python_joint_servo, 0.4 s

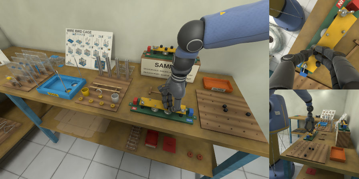R joints 119 20 -111 125 -66 16 158, 575 5 64, 0 1 -100, 82 58 0, 5, tips 0 -15 176, 15 12 178, -15 14 178. Torso joints 582. Camera 134 26 545, 70 27 -67, 36 -93 0
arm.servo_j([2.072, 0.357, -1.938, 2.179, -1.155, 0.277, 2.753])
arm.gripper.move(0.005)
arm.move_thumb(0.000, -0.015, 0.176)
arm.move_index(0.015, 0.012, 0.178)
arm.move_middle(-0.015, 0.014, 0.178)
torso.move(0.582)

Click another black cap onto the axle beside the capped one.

arm.servo_j([2.088, 0.357, -1.939, 2.178, -1.151, 0.294, 2.752])
arm.gripper.move(0.014)
arm.move_thumb(0.000, -0.019, 0.176)
arm.move_index(0.015, 0.017, 0.178)
arm.move_middle(-0.015, 0.018, 0.178)
